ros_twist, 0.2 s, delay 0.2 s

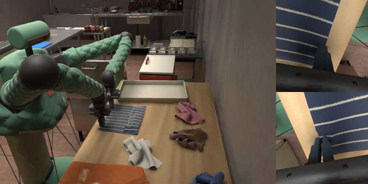R 466 -144 13, 0 0 -100, 99 -10 0, 6. L 486 43 13, 0 0 -100, -99 10 0, 0. Base. Camera 799 -1165 746, -10 88 -46, 99 9 -4

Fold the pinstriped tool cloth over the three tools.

right_twist: {linear: {x: 0.000, y: 0.000, z: 0.000}, angular: {x: 0.00, y: 0.00, z: 0.00}}
right_gripper: {position: 0.000}
left_twist: {linear: {x: 0.001, y: -0.002, z: 0.000}, angular: {x: 0.00, y: 0.00, z: 0.00}}
left_gripper: {position: 0.000}
cmd_vel: {linear: {x: 0.000, y: 0.000}, angular: {z: 0.00}}
